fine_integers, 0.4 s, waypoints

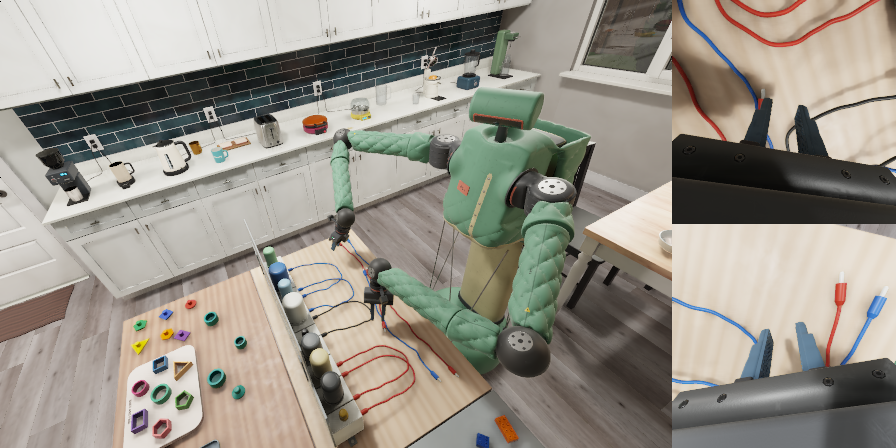R 624 -368 75, 22 -27 -94, -88 -46 -8, 29. L 676 89 75, 24 26 -94, 81 -59 4, 29. Base. Camera 1054 684 1120, -31 -72 -62, -88 47 -10
62420,-36775,7538,25387,-15660,5092,2854,67642,8861,7481,-26479,-13589,-5099,2854,0,0,0

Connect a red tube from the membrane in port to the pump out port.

56593,-43384,6941,23359,-17297,4126,2854,65034,9255,7019,-25389,-14499,-4563,2854,7,-2,-2
